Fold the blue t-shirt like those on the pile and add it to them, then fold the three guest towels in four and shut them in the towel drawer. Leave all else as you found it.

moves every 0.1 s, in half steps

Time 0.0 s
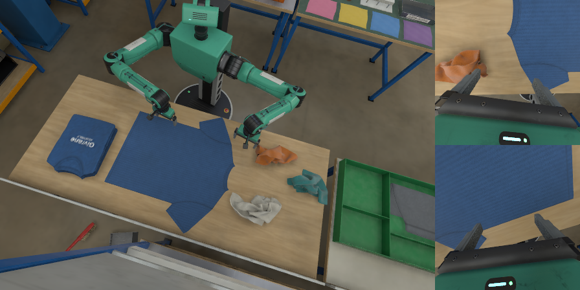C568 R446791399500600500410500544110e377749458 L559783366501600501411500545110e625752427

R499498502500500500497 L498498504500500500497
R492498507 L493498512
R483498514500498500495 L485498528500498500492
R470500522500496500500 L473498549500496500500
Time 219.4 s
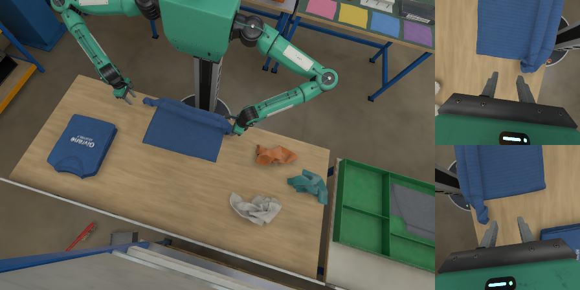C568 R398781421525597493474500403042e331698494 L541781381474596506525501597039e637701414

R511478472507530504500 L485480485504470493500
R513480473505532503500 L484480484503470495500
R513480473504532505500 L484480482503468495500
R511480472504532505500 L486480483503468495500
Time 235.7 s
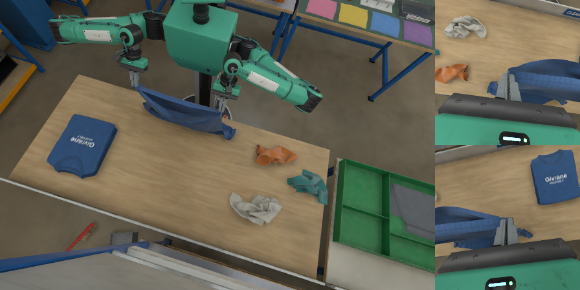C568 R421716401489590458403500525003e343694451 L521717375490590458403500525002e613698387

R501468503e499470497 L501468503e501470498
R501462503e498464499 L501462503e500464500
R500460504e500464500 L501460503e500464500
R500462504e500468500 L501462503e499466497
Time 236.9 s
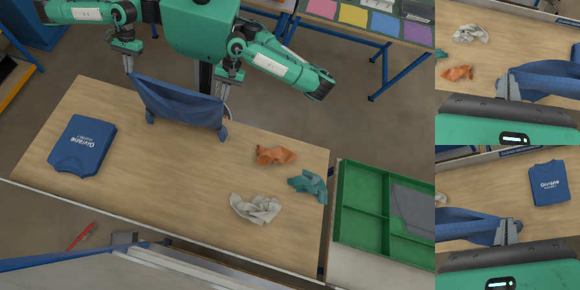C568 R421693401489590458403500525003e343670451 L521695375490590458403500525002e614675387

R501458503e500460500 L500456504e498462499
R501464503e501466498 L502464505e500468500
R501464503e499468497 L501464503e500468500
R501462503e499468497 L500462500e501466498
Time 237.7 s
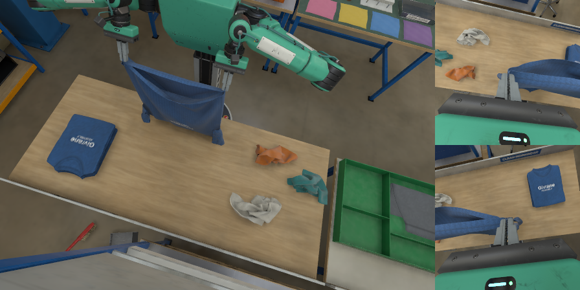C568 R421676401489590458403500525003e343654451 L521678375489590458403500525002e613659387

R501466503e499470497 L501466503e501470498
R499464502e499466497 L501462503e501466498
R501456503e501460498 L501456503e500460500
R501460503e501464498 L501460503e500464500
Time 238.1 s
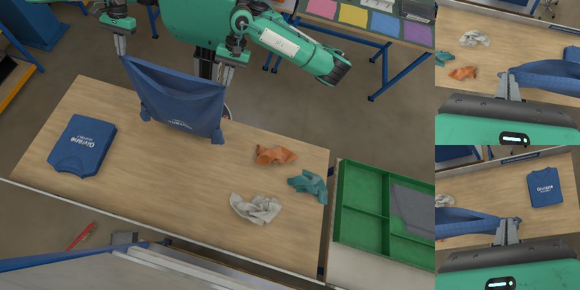C568 R421668401489590458403500525003e343646451 L521670375490590458403500525002e614651387

R500464504e501468498 L500464504e498468499
R500464504e498468499 L500466504e499470497
R501466503e498466499 L501466503e501468498
R501474503e498470499 L501472503e502470501
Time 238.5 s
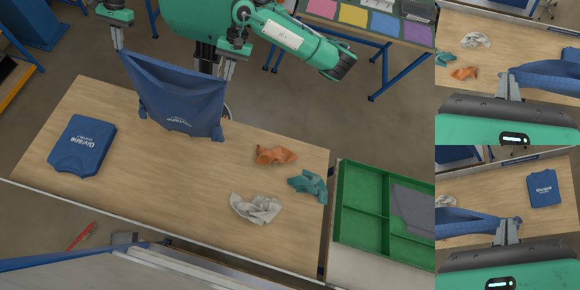C568 R421661401489590458403500525003e343638451 L521663375490590458403500525002e614643387

R501482503e498480499 L501482503e502480501
R501490503 L500490504
hold
hold
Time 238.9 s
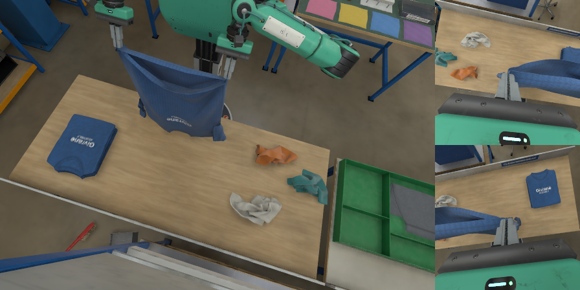C568 R421660401489590458403500525003e343636451 L521661375490590458403501525002e614640387

hold
hold
R500496504
L501498503
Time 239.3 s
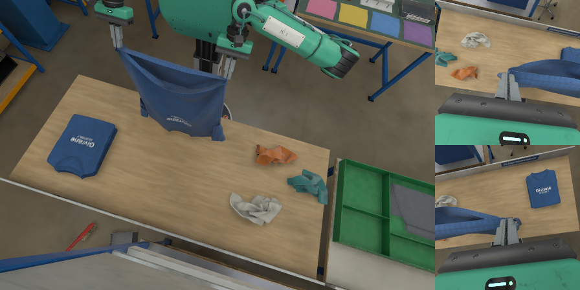C568 R421660401489590458403500525003e343636451 L521661375490590458403500525002e614640387

L501498503
hold
hold
hold
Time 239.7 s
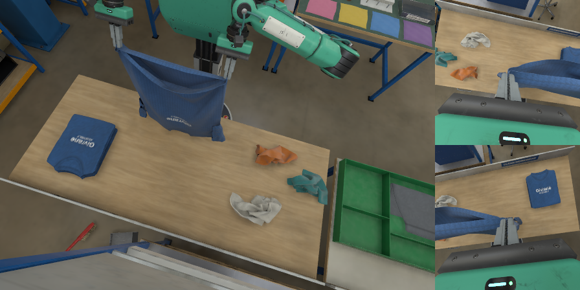C568 R421660401489590458403500525003e343636451 L521661375490590458403501525002e614640387

hold
hold
hold
hold
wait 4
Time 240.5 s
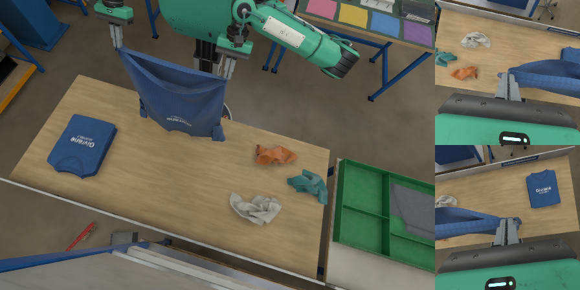C568 R421660401489590458403500525003e343636451 L521661375490590458403500525002e614640387

B493500500
B482500500
B469501500
R504492518497500501500 B458501501
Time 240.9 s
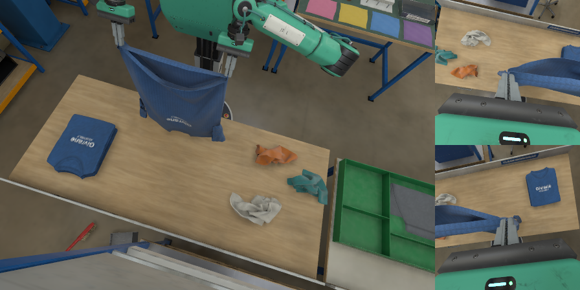C568 R422660404489590458403500525003e345635459 L521662378490590458403500525002e616640394

B449501501
B442501501
B438501500
B438501500
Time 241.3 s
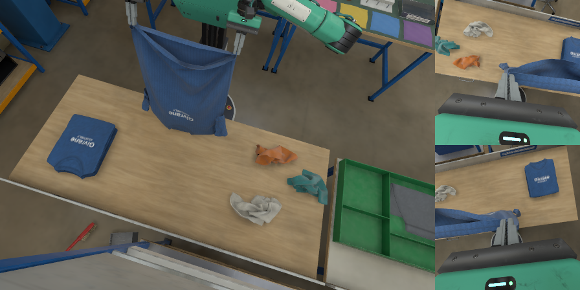C568 R430659432489590457403500525003e351635482 L530661406490590458403500525002e623640418

L497500496500500500500 B440501501
B444501501
B451501501
B461501500
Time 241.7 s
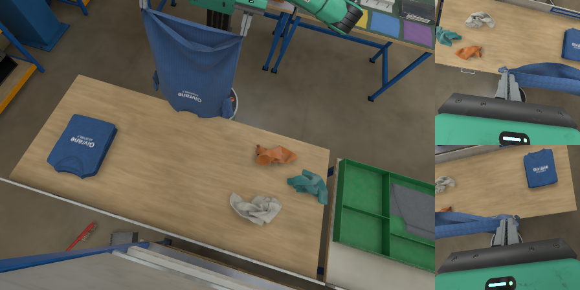C568 R436659455489590457403500525003e358636505 L536661430490590457403500525002e629640442

B472501500
B485501500
hold
hold
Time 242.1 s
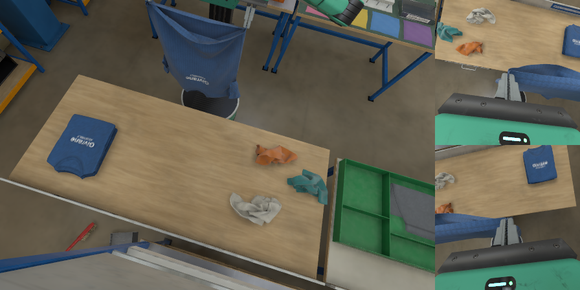C568 R439659463489590457403500525003e360636512 L539661437490590457403500525002e632640449

hold
hold
hold
hold
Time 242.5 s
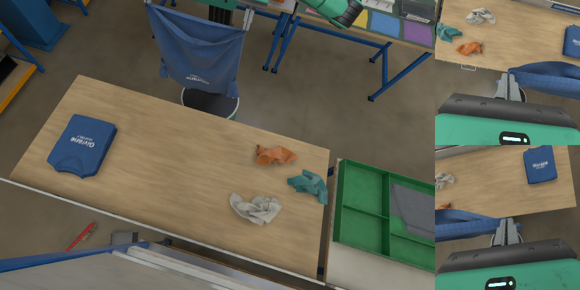C568 R438660462489590457403500525003e360636512 L538661436490590458403500525002e632640449

hold
hold
hold
hold
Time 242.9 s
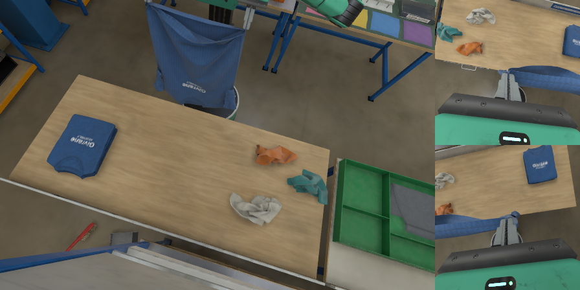C568 R438660462489590457403500525003e360636512 L539661437490590458403500525002e632640449

R502502505 L502502505
R502514508e500518500 L502514508e500518500
R501530507e500536500 L502530505e498536499
R500542504e500548500 L501542503e499548497
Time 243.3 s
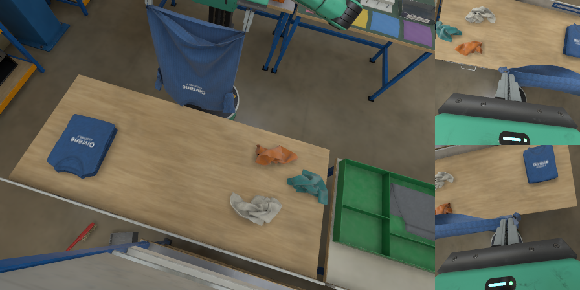C568 R439664463489590457403500525003e360639512 L539665437490590458403500525002e632644449

R500552500e498552499 L500552500e499550497
R500552500e498550499 L499552502e501548498
R499544502e500546500 L501544503e500544500
R500540504e500544500 L502538505e498544499
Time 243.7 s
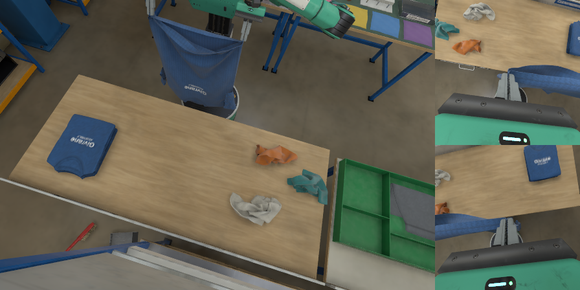C568 R438675462489590457403500525003e360650512 L539676436490590458403500525002e632654450

R502540505e501544498 L502538505e498546499
R502540505e501546498 L501542503e498546499
R501538503e501544498 L499538502e496544498
R499528502e501538498 L499526502e496536498
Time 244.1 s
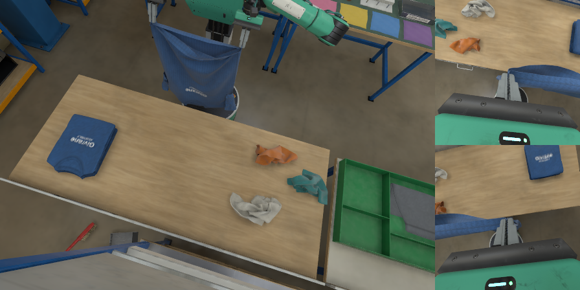C568 R439684462489590457403500525003e360659512 L539686437490590458403500525002e632664449

L501510503e498518499
hold
hold
hold
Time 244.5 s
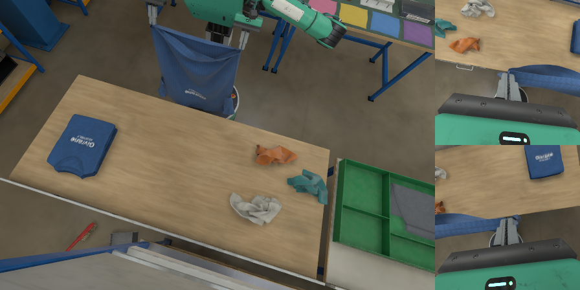C568 R438685462489590457403500525003e360662512 L539687437490590458403500525002e632666449

hold
hold
hold
hold
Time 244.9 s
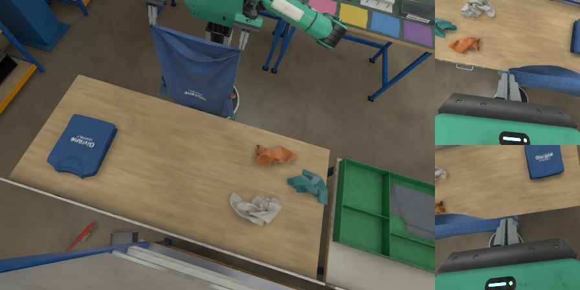C568 R438686462489590457403500525003e360662512 L539687436490590458403500525002e632666449

hold
hold
hold
R497500489 L495498488
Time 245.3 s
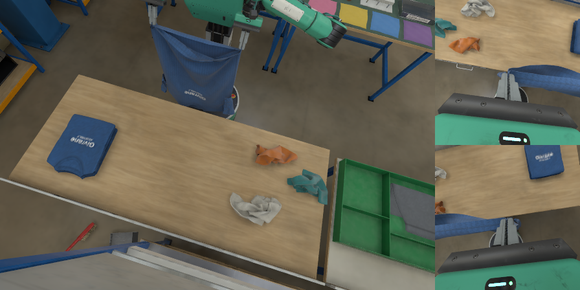C568 R438686462489590457403500525003e360662512 L539687437490590458403500525002e632666450

R491500470497500501500 L491500470497500501500
R486504454 L486504454
R483506443497502501500 L481506442497500501500
R481510435496502503500 L480508432496502503500
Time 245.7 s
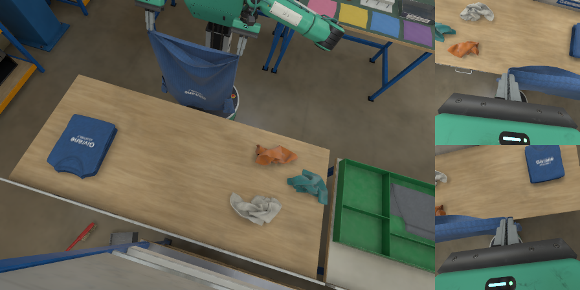C568 R436687453489589456403500525003e361664510 L536688427489589456403500525002e629668447

R479512430495500502500 L479512430495502502500
R481520430 L481518430
R481528435496500500500 L482528433
R483540439e505520487 L484538437496500503500e485520490
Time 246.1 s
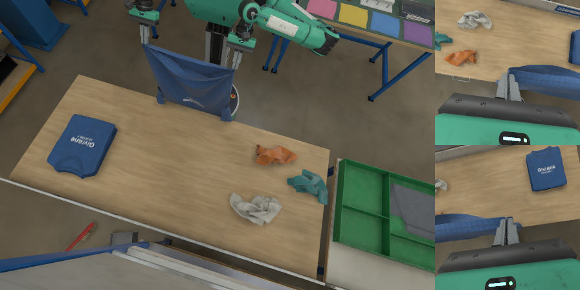C568 R431691437488588454403500525003e362669507 L531693411488589455403500525002e626672444

R485548444496500503500 L486546442e489522492
R486552449 L487552448496500500500e490528490
R488554450497500501500 L486554449496500500500e488530489
R485558451496500500500 L485556451e483526489
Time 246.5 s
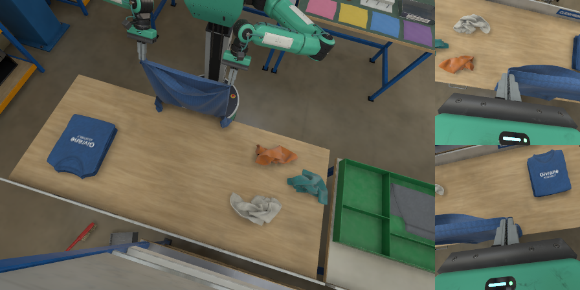C568 R428703424487588453403500525003e363674504 L528704398488588453403500525002e624678442

R485558451 L485556451497500501500
R485556451497500501500 L486554449496500503500
R487554448497500501500 L486552447
R487552448496500500500 L486554447496500500500
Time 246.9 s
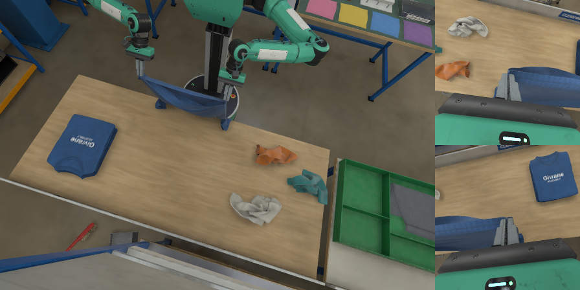C568 R425716413487587452403500525003e365681501 L525717387487587452403500525002e620684440

R486552447495500502500 L487552445496500500500
R483552448e516522479 L486550447495500502500e484516491
R486552447495500502500e517520477 L486550447e474522488
R487552448 L486550447495500502500e471526487
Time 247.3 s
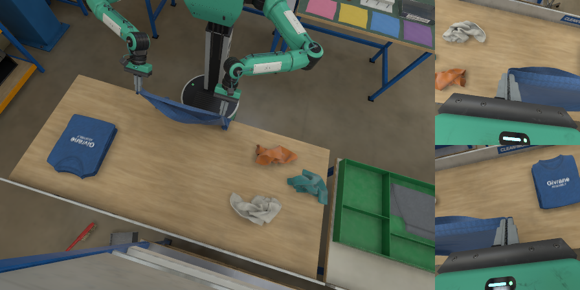C568 R422727400486585449403500525003e368686497 L522729374487585450403500526002e615688437

R486554447496500500500 L484554446
R486550447496500500500 L485548444496500503500
R486550447495500502500 L486552447495500502500
R486552447e529524472 L487552448
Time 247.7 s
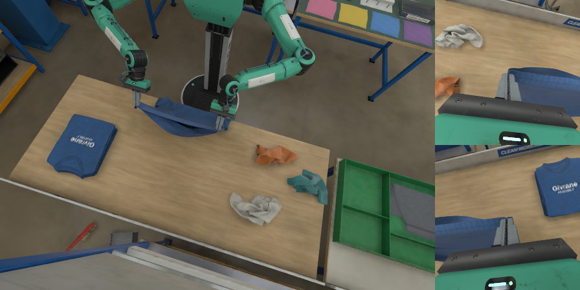C568 R419738389486584448403500525003e372692492 L519740363486584448403500526002e609694435

R486550449495500502500e529522472 L487550448495498502500
R487548452e528522474 L485548451
R489546458497500501500 L487546457497500501500
R490532465496500500500 L490532463
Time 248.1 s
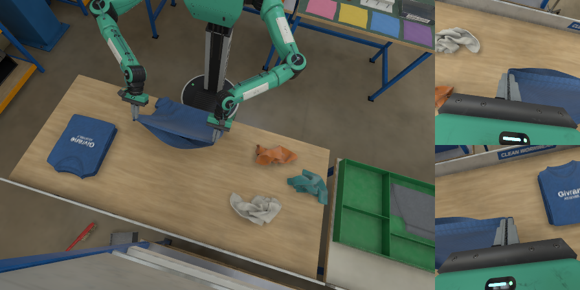C568 R416751376486583446403500525003e378697487 L516752350486583446403500525002e601699432

R493524476 L493524476497500501500
R497510489497500501500 L496510491
hold
hold
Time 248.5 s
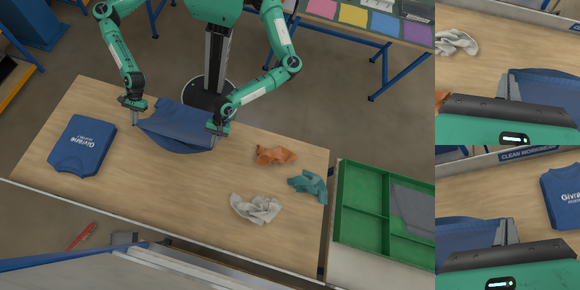C568 R415754373486582444403500525003e380699485 L514756347486582445403500525002e598701432

R501498503
L502498501
hold
hold
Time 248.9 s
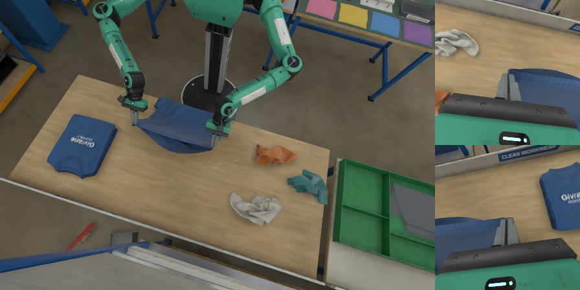C568 R415754373486582444403500525003e380699485 L515756347486582445403500525002e598701432

hold
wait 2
R500498504
L503498504
R501498507 L502498505 B502500500
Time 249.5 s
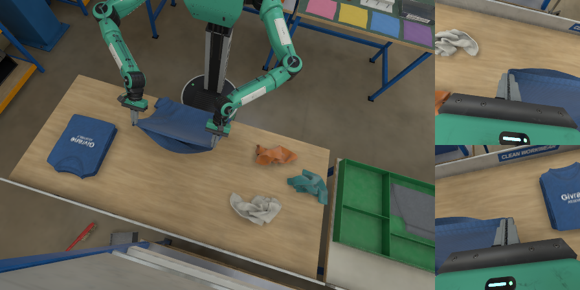C568 R415755373486582444403500525003e379699485 L515756347486582445403500525002e598701432

R502496508 L502498508 B503500500
R502498508 L501498510 B504500500
R503498511 L503498511 B504500500
R504498514 L504496514 B505500500
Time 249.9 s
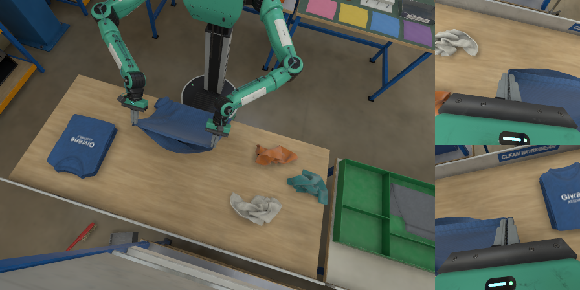C568 R415754373485582444403500525003e378699484 L515756347486582445403500525002e599701431

R503498515 L503498515 B506500500
R503498515 L505498516 B507500500
R503498515 L505498516 B508501500
R504498518 L504498518 B509501500
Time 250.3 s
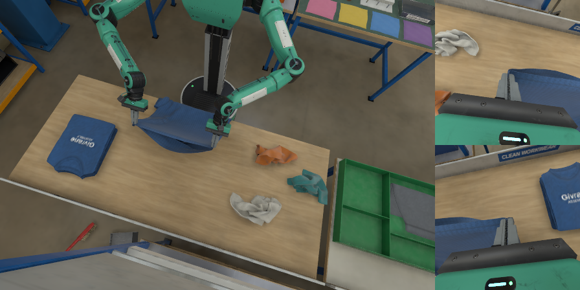C568 R415754373486582444403500525003e376699483 L515756347486582445403500525002e601702429

R505498521 L506498519 B509500499
R506498522 L506498522 B510500499
R506498523 L505498525 B511500500
R506498523 L506500523e508494502 B511500500
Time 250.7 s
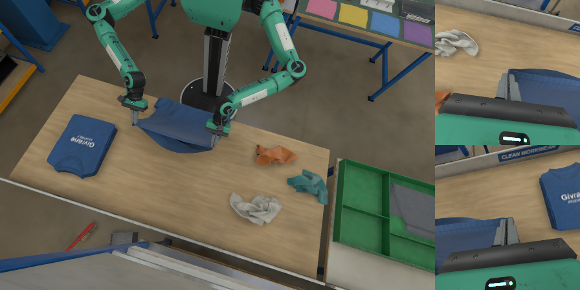C568 R415754373485582444403500525003e373700481 L515756347485582445403500525002e603702425

R505498525 L507500524e510494503 B512500500
R506498526 L506496526 B513501500
R508498527 L508498527 B513501500
R507500529e494498506 L507500529 B513500499
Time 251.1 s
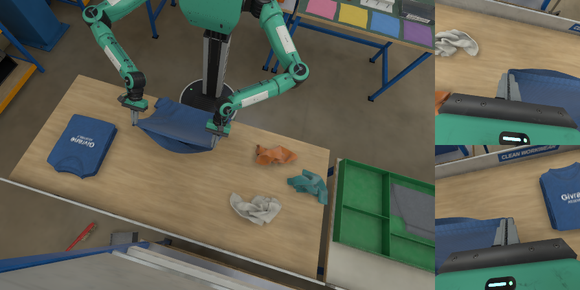C568 R415754373485582444403500525003e370700479 L515756347485582445403500525002e605701421

R506498531e494496506 L509498530 B514500499
R506498531e493498508 L508498532 B515501500
R508500532 L508500532 B515501500
R511500531 L508500532 B516500500
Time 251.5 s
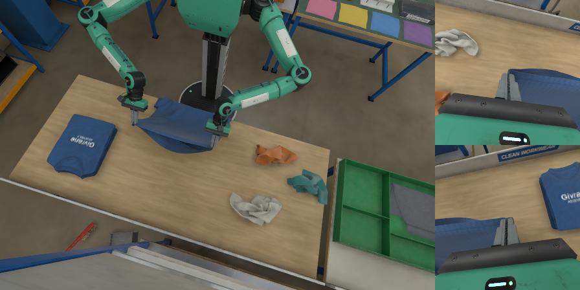C568 R415754373485582444403500526003e366699476 L515756347485582445403500526002e607701417

R510498533 L510496533 B516500500
R507498533 L508498532 B516500499
R506498535 L509498534 B517501499
R507498533 L509498534 B517501500
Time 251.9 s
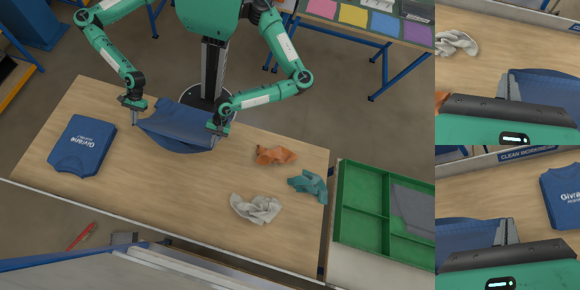C568 R414754373485582444403500526003e361700472 L515756347485582445403500526002e609702412

R510498533 L509500534 B517500500
R509498534502498501500 L510500535 B517500499
R508498536 L510498537 B517501499
R508498536e493496510 L508498536 B517501500
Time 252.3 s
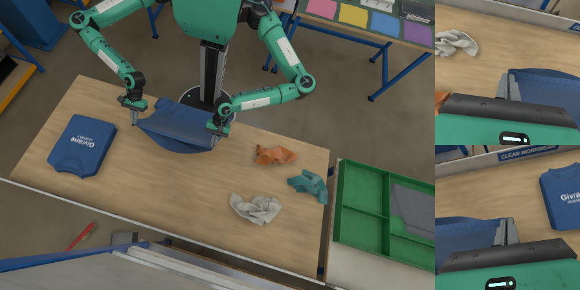C568 R414754373485582444403500525003e358700468 L514756347485582445403500526002e611702407

R510498535e493496510 L509498534e509496505 B517500500
R509498534e495500509 L511498533 B518500500
R509500534e494504511 L509498534 B518501500
R509500534e494504511 L509500534 B517501499
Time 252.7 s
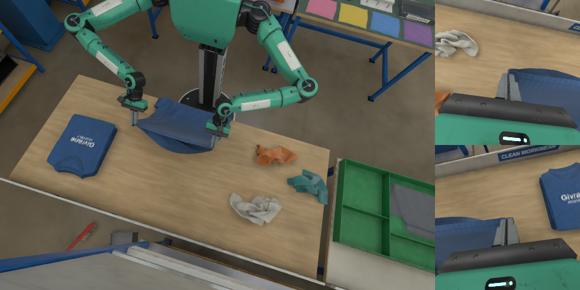C568 R414754372485582444403500525003e354700464 L515756346485582445403500526002e613702401

R509498534e494502511 L509500534500498500500 B517500499
R509496534e495500509 L510498537 B517500500
R507498533e495500509 L508498536 B516501500
R507500533e494502511 L508500532 B516501499
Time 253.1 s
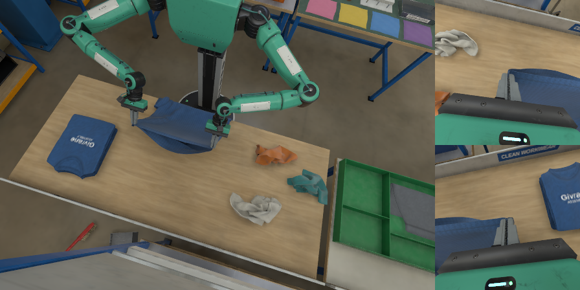C568 R414754372485582444403500525003e351700460 L514756346485582445403500525002e614702396

R510498533e495502509 L510498533 B516500499
R509498530e496502507 L508498532 B516500500
R506500531e495502509 L506498531 B515500500
R508500532e495502509 L509498530 B515501500
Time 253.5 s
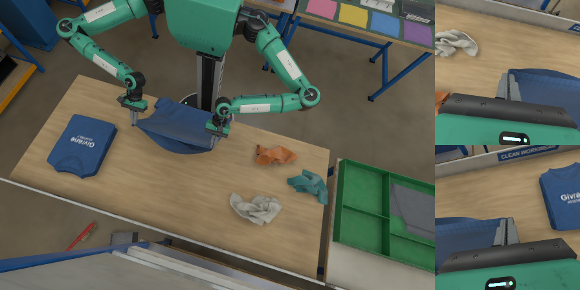C568 R414755372485582444403500525003e347700456 L514756346485582445403500525002e614702391

R507498529 L509498530 B514501500
R507496529500500500500 L509500530 B514500499
R508498527 L508500527 B513500499
R506500526 L505498525 B513500500
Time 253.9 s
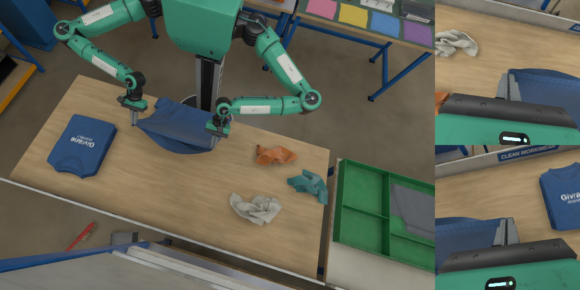C568 R414754372485582444403500525003e345700452 L514756346485582445403500525002e615702386

R505500525 L505498525 B512500500
R506498523 L507498524 B511500500
R505498521 L506498522 B510501500
R506496522 L506498522 B510501500
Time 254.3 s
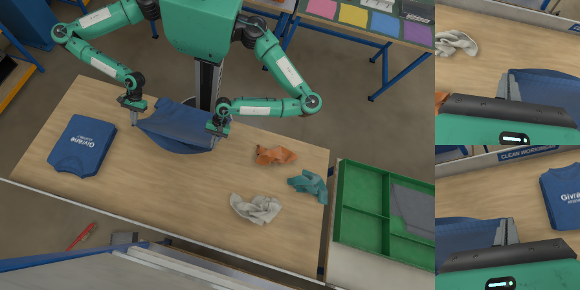C568 R414754372485582444403500525003e343701449 L514756346485582445403500525002e615703383

R505498521 L506500519 B510500500
R504498518 L504500518 B509500500
R503500515 L502498517 B508500500
R503498515 L503498515 B507500499
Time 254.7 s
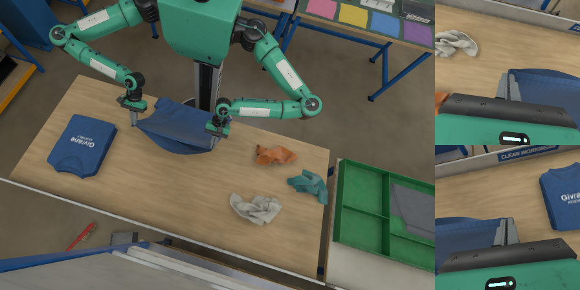C568 R414754372485582444403500525003e342702447 L514756346485582445403500526002e615703380

R505498516 L505498516 B506500499
R504498514 L504498514 B505501500
R503498511 L503498511 B504500500
R502498508 L502498508 B504500500
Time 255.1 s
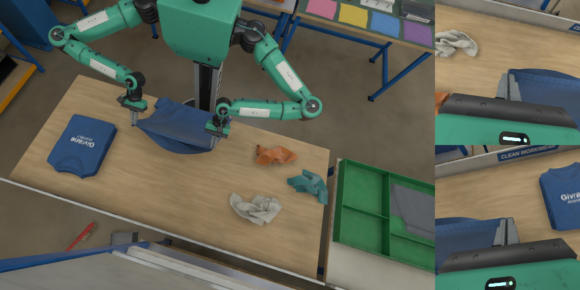C568 R414754372485582444403500526003e341702445 L514756346485582445403499526002e615704378

R501498507 L501498507
L502498505 B502500500
R502498505e499494497 L502498505498500499500
hold
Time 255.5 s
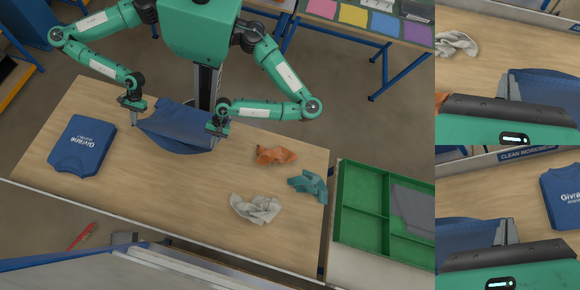C568 R414754372485582444403500526003e341701444 L514756346485582444403500526002e615704377

hold
L502498501
hold
hold
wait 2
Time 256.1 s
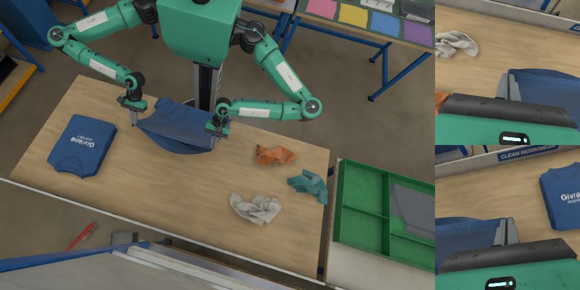C568 R414754372485582444403500526003e341701444 L514756346485582444403500526002e615704377

R498508492 L498508492
R495522479 L495520479
R491536466 L491534466
R490544456 L488542455
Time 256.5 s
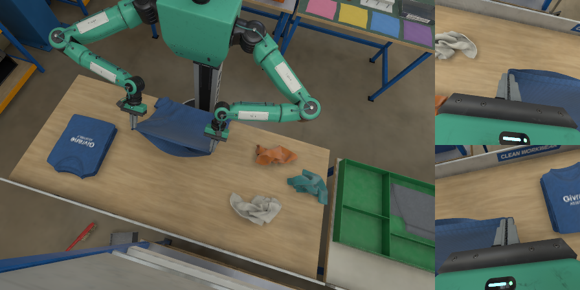C568 R413759367485582445403500526003e342703443 L513760341485582444403500526002e613706377

R486548449 L488548450
R486552447 L487552448
R487554448e517518477 L486554447e474518486
R486554447e518516476 L486554447e470516484
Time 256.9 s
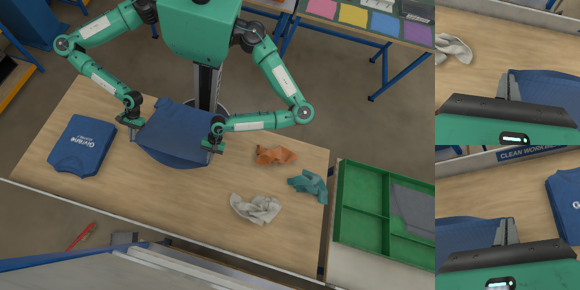C568 R410771355485582445403500526003e345708439 L510772329486582445403500526002e609710374

R486554447e521520475 L487554445
R486556449e522526476 L487554448
R486556449e523524474 L487554448
R486556449e526524473 L486556449
